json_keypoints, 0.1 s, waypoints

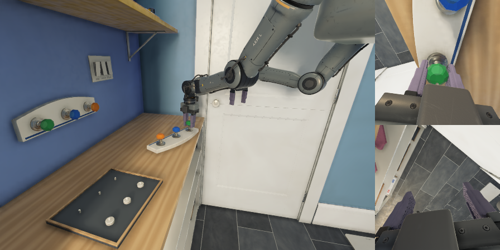R 542 -155 158, 0 0 -100, 0 -100 0, 94. L 599 167 55, 0 0 -100, 95 31 0, 37. Base. Camera -170 708 405, 77 -53 -35, -56 -83 2
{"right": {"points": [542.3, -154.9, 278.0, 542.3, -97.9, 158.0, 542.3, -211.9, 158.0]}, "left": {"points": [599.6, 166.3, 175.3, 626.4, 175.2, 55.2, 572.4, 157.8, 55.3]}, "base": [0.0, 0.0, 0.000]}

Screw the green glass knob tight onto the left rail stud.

{"right": {"points": [542.4, -155.1, 278.3, 542.4, -98.1, 158.3, 542.4, -212.1, 158.3]}, "left": {"points": [599.1, 166.0, 173.0, 622.8, 166.6, 53.0, 575.1, 165.7, 53.0]}, "base": [0.1, -0.1, 0.000]}
